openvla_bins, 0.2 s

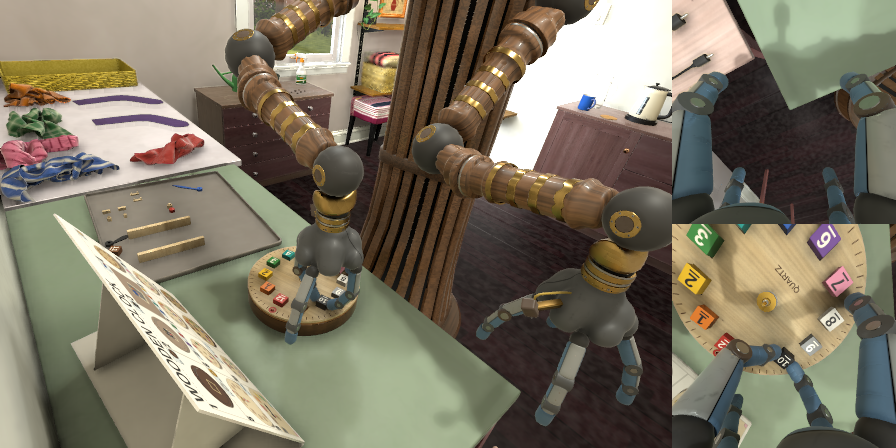R -25 150 765, -10 83 54, 87 34 -36, 18, tips 0 -19 178, 115 0 177, 0 19 178, -115 0 177. L 358 229 633, -10 83 54, -86 -35 37, 195, tips 0 110 179, 110 0 179, 0 -110 179, -110 0 179. Base. Camera 603, 10 -83 -54

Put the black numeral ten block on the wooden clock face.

128 128 128 128 128 128 4 128 127 129 128 128 128 128 130 129 128 128 128 128 128 128 128 128 128 255 128 128 128 128 128 128 128 128 128 128 128 128 128 128 128
